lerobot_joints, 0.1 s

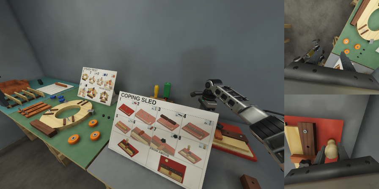R joints 51 57 -32 59 60 -99 -78, 469 -541 70, 0 0 -100, 92 -40 0, 36. L joints 130 53 -111 86 -67 104 -88, 449 320 324, 0 0 -100, 87 -50 0, 58. Torso joints 443. Base. Head -17 29. Camera 127 -27 483, 84 -26 -48, -30 -96 0
{"right_j1.pos": 51.4, "right_j2.pos": 57.4, "right_j3.pos": -31.8, "right_j4.pos": 58.6, "right_j5.pos": 60.2, "right_j6.pos": -99.1, "right_j7.pos": -77.8, "right_grip.pos": 33, "left_j1.pos": 130.2, "left_j2.pos": 53.0, "left_j3.pos": -110.6, "left_j4.pos": 86.0, "left_j5.pos": -67.5, "left_j6.pos": 104.0, "left_j7.pos": -88.3, "left_grip.pos": 53, "t1.pos": 442.9, "forward.pos": 0.0, "left.pos": 0.0, "turn_left.pos": 0.0, "pan.pos": -17.2, "tilt.pos": 28.9}

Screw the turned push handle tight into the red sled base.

{"right_j1.pos": 50.3, "right_j2.pos": 56.3, "right_j3.pos": -28.5, "right_j4.pos": 58.5, "right_j5.pos": 57.9, "right_j6.pos": -100.3, "right_j7.pos": -51.8, "right_grip.pos": 24, "left_j1.pos": 130.2, "left_j2.pos": 53.0, "left_j3.pos": -110.6, "left_j4.pos": 86.0, "left_j5.pos": -67.5, "left_j6.pos": 104.0, "left_j7.pos": -88.3, "left_grip.pos": 53, "t1.pos": 442.9, "forward.pos": 0.0, "left.pos": 0.0, "turn_left.pos": 0.0, "pan.pos": -17.1, "tilt.pos": 28.9}
